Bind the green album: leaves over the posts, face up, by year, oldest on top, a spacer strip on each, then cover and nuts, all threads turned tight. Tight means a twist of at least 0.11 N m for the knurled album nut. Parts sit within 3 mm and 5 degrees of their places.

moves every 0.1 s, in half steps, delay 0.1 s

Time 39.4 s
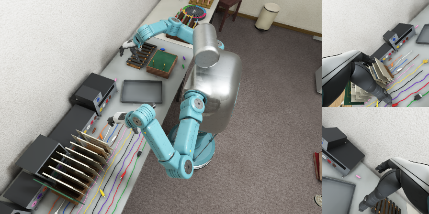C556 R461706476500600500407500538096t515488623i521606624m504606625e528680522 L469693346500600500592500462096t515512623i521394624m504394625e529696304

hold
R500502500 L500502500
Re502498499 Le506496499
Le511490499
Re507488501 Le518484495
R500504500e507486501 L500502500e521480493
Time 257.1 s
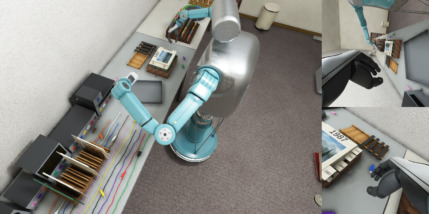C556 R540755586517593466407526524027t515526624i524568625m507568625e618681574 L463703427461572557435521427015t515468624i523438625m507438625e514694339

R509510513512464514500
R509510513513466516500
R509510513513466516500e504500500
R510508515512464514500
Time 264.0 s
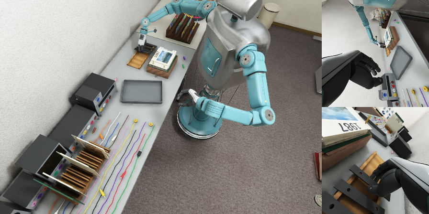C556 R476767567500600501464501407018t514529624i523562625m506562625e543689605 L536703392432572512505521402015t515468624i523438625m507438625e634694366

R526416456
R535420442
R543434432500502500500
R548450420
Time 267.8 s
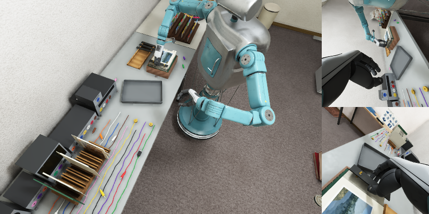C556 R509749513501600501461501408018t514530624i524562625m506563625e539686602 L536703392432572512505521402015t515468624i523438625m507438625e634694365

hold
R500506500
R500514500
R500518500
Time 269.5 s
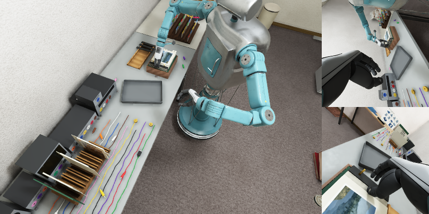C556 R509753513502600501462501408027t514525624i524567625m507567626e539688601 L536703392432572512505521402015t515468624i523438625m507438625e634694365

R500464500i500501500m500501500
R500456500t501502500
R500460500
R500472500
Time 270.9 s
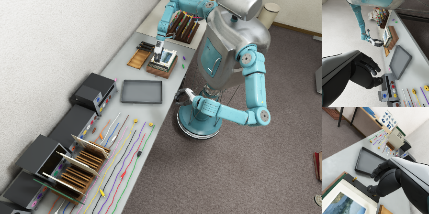C556 R508739512505600500461502408022t515528624i524566625m507566625e538682602 L531705395432573511503518402015t515468624i523438625m507438625e627696366

R481456478488510470500 L405520547478512501500
R480456476486510466500 L400522550478512501500
R482456476484510466500 L404520550479512502500
R482458476485512465500 L413518545480510502500
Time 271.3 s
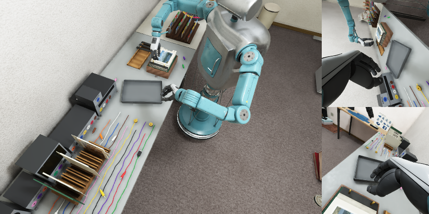C556 R506730507525596490455502411022t515528625i524566625m507565625e534681599 L511709404433574506495503400015t515468624i523438625m507438625e604700372

R482458476486512466500 L425516538484508500500
R482460476485512467500 L444512526489506501500
R484460475485510467500 L464508517492504502500
R484460475486510466500 L483504507
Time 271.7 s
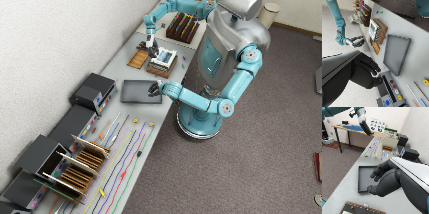C556 R503720501547585477449505414022t515528625i524566625m507565625e531682594 L495713412433574502488492401015t515468624i523438625m507438625e587698381

R484460475485512465500
R483462477485512465500 L500500500
R485462476485510467500
R484462475485512467500
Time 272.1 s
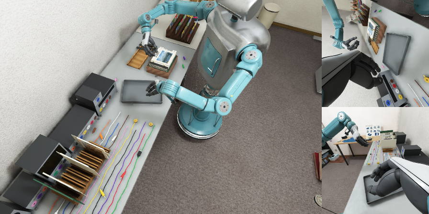C556 R500711496564568464444510418022t515528625i524566625m507565625e527683589 L493713413433574501487490401015t515468624i523438625m507438625e585697382

R485464476486512466500
R487468480488510470500
R490472481488508474500
R492480486492506481500
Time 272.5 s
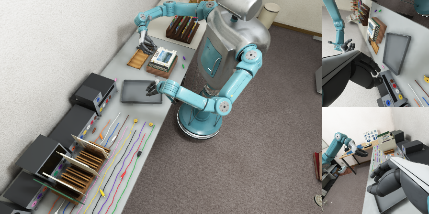C556 R497702490575547453440515421022t515528625i524566625m507565625e525685584 L493713413432574501488490401015t515468624i523438625m507438625e585697382

R495486491494504489500
R498494496497502495500e500496500
Re498494501
hold
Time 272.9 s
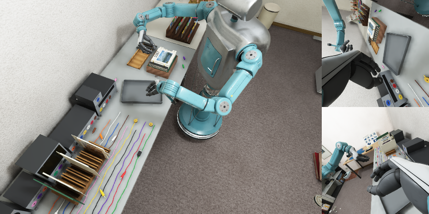C556 R496699488577537448440518422022t515528625i524566625m507565625e525686582 L493713413432574501487490401015t515468624i523438625m507438625e585697382

hold
hold
B502503499
B505508498
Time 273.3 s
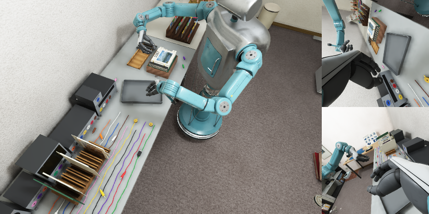C556 R496699488577537448440518422022t515528625i524566625m507565625e524685582 L493713413432574501487490401015t515468624i523438625m507438625e585697382

B509513497
B512518496
R499500498 B515524494
B519529493
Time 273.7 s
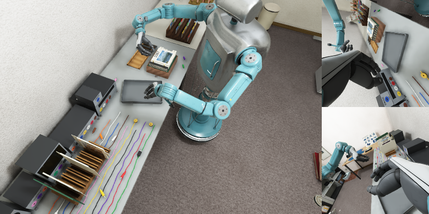C556 R494699482577537447439518423022t515528625i524566625m507565625e524685577 L490713407433574502486490401015t515468624i523438625m507438625e582697376

B522533492
B525537491
B527541490
B530545489
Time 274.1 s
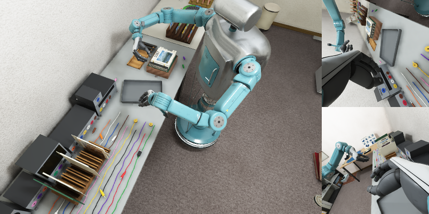C556 R489699467575537445437518425022t515528625i524566625m507565625e521685563 L483713393433574503484490402015t515468624i523438625m507438625e575697360

B532548488
B534551487
B536553486
B537555486
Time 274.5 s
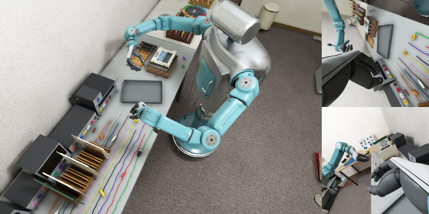C556 R480699447573537443434518427022t515528625i524566625m507565625e517685542 L472713373433574506480490403015t515468624i523438625m507438625e563697338

B538557486
B539559486
B540559485
B540559485
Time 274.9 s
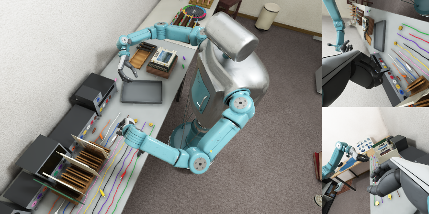C556 R470699424570537439431518430022t515528625i524566625m507565625e510685517 L458713350433574509476490404015t515468624i523438625m507438625e547697311

B539559486
B539558486
B538557486
B537555486
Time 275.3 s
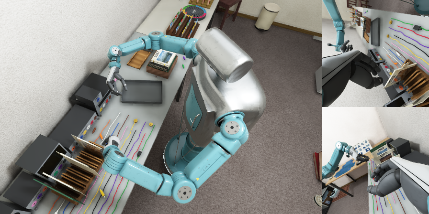C556 R458699400568537436428518433022t515528625i524566625m507565625e502685492 L442713327434574512471490405015t515468624i523438625m507438625e530697284

B536553487
B534550487
B531547488
B529544489
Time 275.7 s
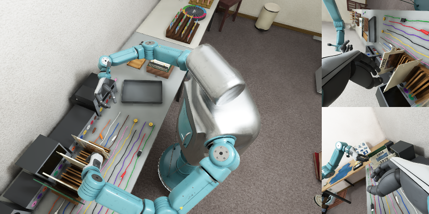C556 R446699380565537434425518436022t515528625i524566625m507565625e494685469 L428713307434574515467490406015t515468624i523438625m507438625e513697261

B527541490
B524537491
B521532492
B518527494
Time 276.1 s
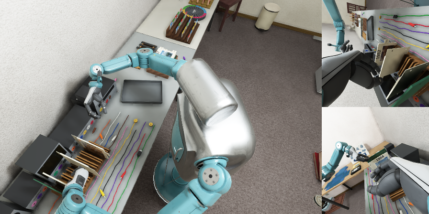C556 R437699365563537432423518439022t515528625i524566625m507565625e488685452 L416713293435574517465490407015t515468624i523438625m507438625e500697243

B515522495
B511517496
B508512497
B505507498
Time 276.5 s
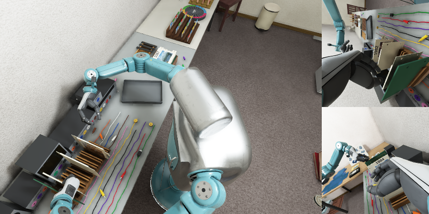C556 R432699357562537431422518440022t515528625i524566625m507565625e483685443 L410713285435574518463490408015t515468624i523438625m507438625e492697233

hold
hold
hold
hold
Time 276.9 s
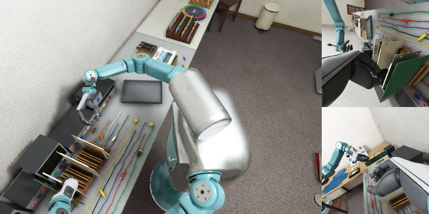C556 R431699357562537431422518440022t515528625i524566625m507565625e483685441 L410713285435574518463490408015t515468624i523438625m507438625e491697232

hold
L500510504
L499522512
L498538517500502500500
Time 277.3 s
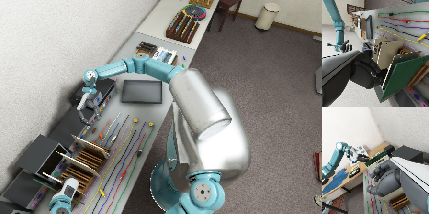C556 R431699357562537431422518440022t515528625i524566625m507565625e483685441 L410714286435574518463490408015t515468624i523438625m507438625e491698232

L498548522
L501548518500502500500
L499542512500502500500
L500534504
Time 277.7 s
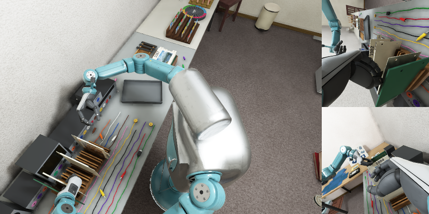C556 R431699357562537431422518440022t515528625i524566625m507565625e483685441 L409724289435574519462490408015t515468624i523438625m507438625e491702234

L501528502
L501522502
L500516500
hold
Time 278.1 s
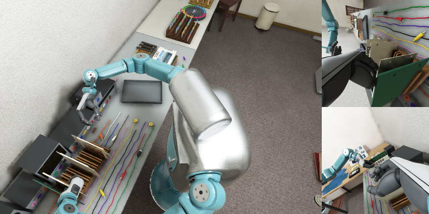C556 R431699357562537431422518440022t515528625i524566625m507565625e483685441 L409729290435574519461490408015t515468624i523438625m507438625e492704235

L500504500
Lt500498500i500502500m500503500
Lt500496500i500504500m500505500
Li500504500m500505500
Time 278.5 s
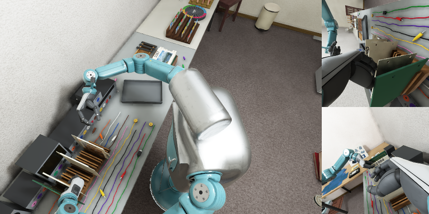C556 R431699357562537431422518440022t515528625i524566625m507565625e483685441 L409730290435574519461490408013t515467624i523439625m507439625e493705235

Lt500496500i500505500m500505500
Lt500497500i500505500m500505500
Lt500497500i500505500m500505500
Lt500501500m500505500
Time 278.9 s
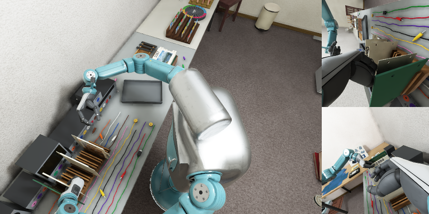C556 R431699357562537431422518440022t515528625i524566625m507565625e483685441 L409730290435574519461490408004t515463624i524444626m507445626e493705235

Lt500494498i500502499m499502498
Lt501487496i499504498m499504497
Lt502481493i499506497m499505496
Lt502484494i498507497
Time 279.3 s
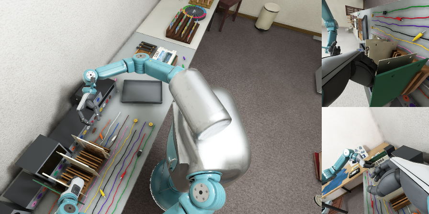C556 R431699357562537431422518440022t515528625i524566625m507565625e483685441 L409730290435574519461490408001t515462624i524445625m506446625e493705235

Lt501484494i498508497m500508496
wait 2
L500486500
L500472500
L500450500
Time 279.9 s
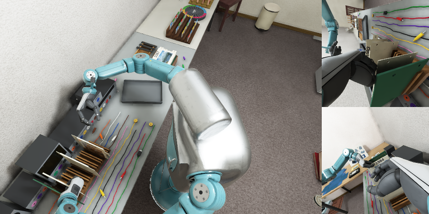C556 R431699357562537431422518440022t515528625i524566625m507565625e483685441 L409728290435574519461490408001t516461624i523445625m507446625e492705235

L500430500
L500410500
L500400500
L500394500
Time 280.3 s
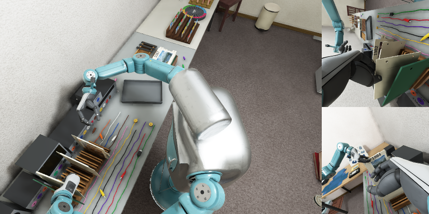C556 R431699357562537431422518440022t515528625i524566625m507565625e483685441 L409713290435574519461490408000t515461624i523446625m508446625e489699234

L501394502
L504400503500502500500
L510410506503502501500
L525434512506506503500
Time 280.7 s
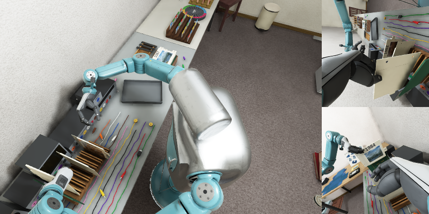C556 R431699357562537431422518440022t515528625i524566625m507565625e483685441 L410691290435574519461490409000t515461624i523446625m508446625e484688235

L543460520507512505500
L563492528513516507500e525526475
L578512535516520509500
L587526539518522508500
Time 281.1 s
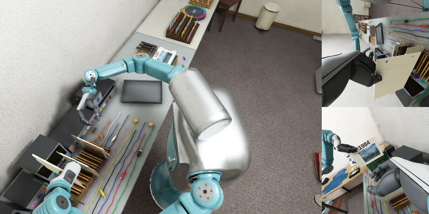C556 R431699357562537431422518440022t515528625i524566625m507565625e483685441 L420684295435569531453495412000t515461624i523446625m508446625e485687233

L588532541518524508500
L587534544519524510500
L587536544519524510500
L588536541518524508500
